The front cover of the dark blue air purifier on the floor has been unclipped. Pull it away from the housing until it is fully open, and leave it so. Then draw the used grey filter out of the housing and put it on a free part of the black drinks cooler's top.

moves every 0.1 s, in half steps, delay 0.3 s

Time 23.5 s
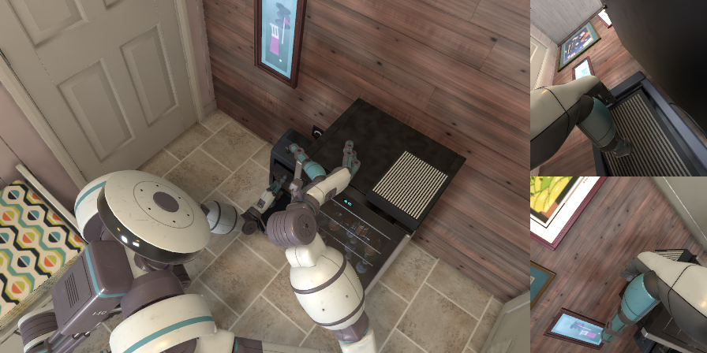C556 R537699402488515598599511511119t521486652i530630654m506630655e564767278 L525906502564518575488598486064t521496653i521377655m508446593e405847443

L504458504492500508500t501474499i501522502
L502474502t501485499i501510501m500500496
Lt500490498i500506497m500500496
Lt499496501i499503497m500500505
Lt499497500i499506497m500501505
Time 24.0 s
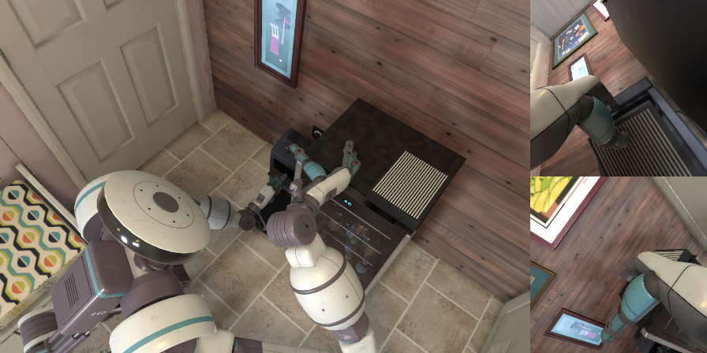C556 R537699402488515598599511511119t521486652i530630654m506630655e564767278 L524896503562527574483596480028t522474653i523406659m508446588e393844448

Lt499502501i499503498
Lt499506500i499498499m500499502
Lt499509500i499493499
Lt500511500i500490500
Lt500511500i500489500
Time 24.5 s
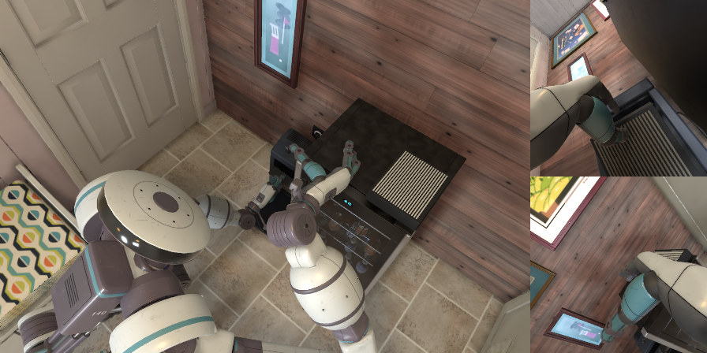C556 R537699402488515598599511511119t521486652i530630654m506630655e564767279 L524896503562526574483596480025t521473653i522410655m508446592e393844448

Lt501512500i500489500
Lt501510500i500492500
Lt500506500
Lt500503500
hold
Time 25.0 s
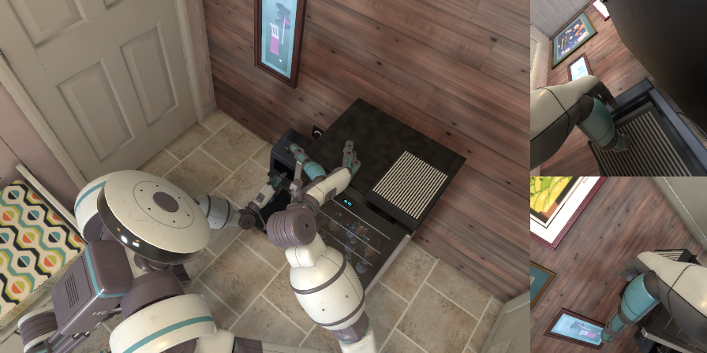C556 R537699402488515598599511511119t521486652i530630654m506630655e564767279 L524896503562526574483596480051t522490653i521393655m508445593e393844448

Lt500504500i500497500
L500500502496500504500t500508499i500493499
L500502502492500508500t500508499
L500502504486500511500
L500506502481502515500t500502500i500499500
L500504504477502519500
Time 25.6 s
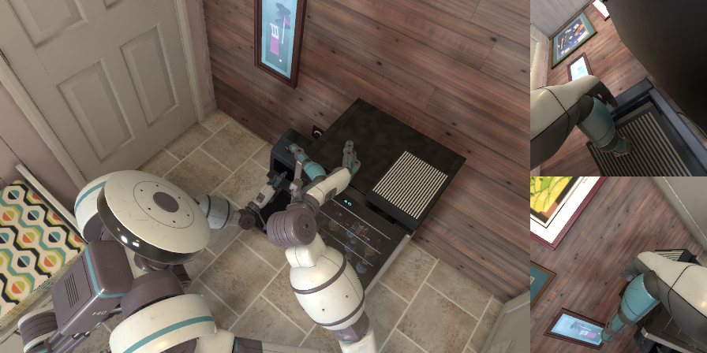C556 R537699402488515598599511511119t521486652i530630654m506630655e564767278 L524896503562529573482596478062t522498653i522387655m508445593e391843449

L500506502475500519500t500499500
L500506502475500519500t500498500
L500506502477500521500t500498501
L498506502477502521500t500497501
L498506498475500519500t499497501
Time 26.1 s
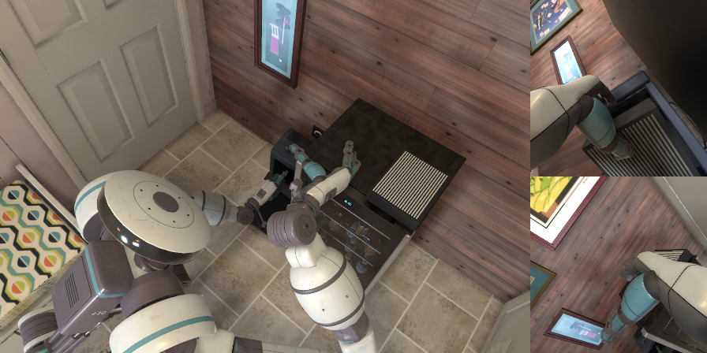C556 R537699402488515598599511511119t521486652i530630654m506630655e564767278 L524899503556550566468587462066t521501653i521385654m508445593e384841451

L498506498475500519500
L498506498477500519500e491484522
L498506500483500515500t500498500
L500504498488500512500
L500502498
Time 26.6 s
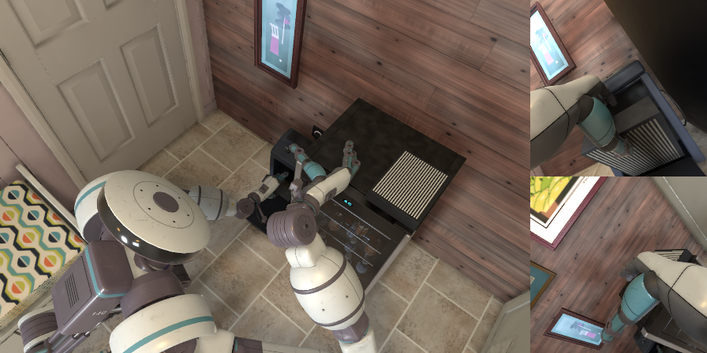C556 R537699402488515598599511511119t521486652i530630654m506630655e564767278 L523902502546571553454570446064t521499654i521385654m508445593e379838454

hold
hold
hold
L504496504496500502500t500501500i500505500
L508492508492500506500i500506500
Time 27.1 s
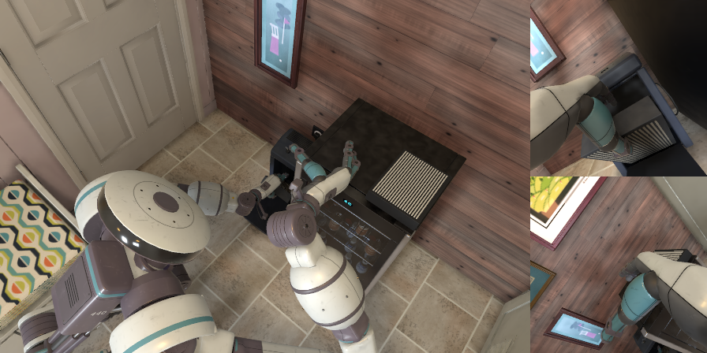C556 R537699402488515598599511511119t521486652i530630654m506630655e564767279 L523903502541578548449563441063t521498654i521385654m508445593e379836456

L510488512492500508500t500501500i500506500
L508490508494500506500t500501500i500506500
L504492506494500504500i500506500
L504494504494500504500i500506500
Lt501501500i500506500
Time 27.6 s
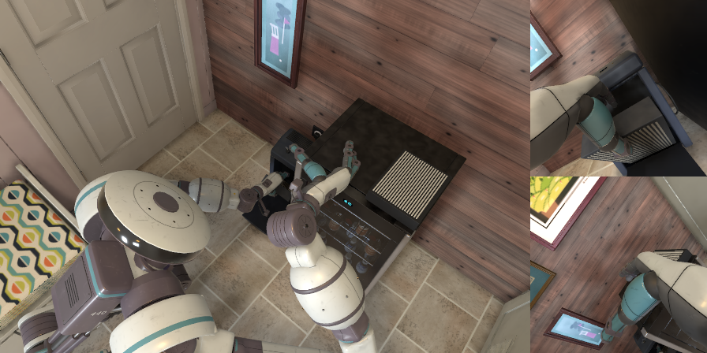C556 R537699402488515598599511511119t521486652i530630654m506630655e564767279 L524901503538581544447558438060t521500653i522393654m508445593e380835459

Li500505500
Lt500501500i500505500
Li500505500
Li500505500
Li500505500
